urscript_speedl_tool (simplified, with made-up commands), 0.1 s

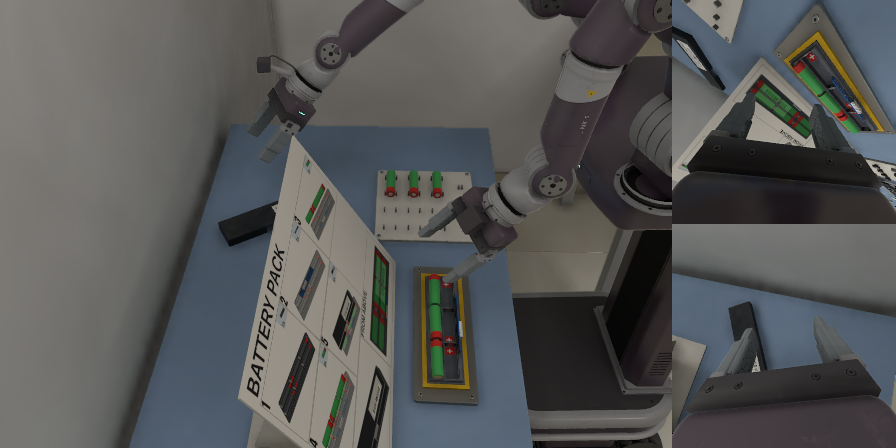R -175 780 1026, -65 73 -23, -33 0 94, 78. L 139 797 738, -64 77 1, 39 34 -86, 76. Camera 896, -3 70 71, 100 4 0

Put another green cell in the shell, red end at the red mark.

right: speedl(in_tool([0.000, 0.000, 0.000, 0.00, 0.00, 0.00]), a=5)
right: rq_move(44)
left: speedl(in_tool([0.183, -0.136, -0.021, -0.28, -0.03, -1.70]), a=5)
left: rq_move(48)
